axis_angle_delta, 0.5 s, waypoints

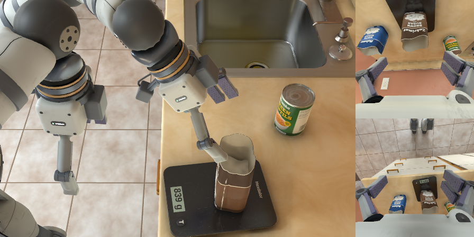R 337 -71 236, 0 0 -100, 0 100 0, 120. L 550 14 223, 57 -3 -82, 4 100 0, 120. Camera 511 -423 739, -6 65 -75, 100 9 0

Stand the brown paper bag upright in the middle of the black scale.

right position: 0.0 0.0 0.1; rotation: 0.33 -0.94 -0.04 0.1
left position: -0.1 0.0 1.4; rotation: 0.39 -0.78 0.48 0.3
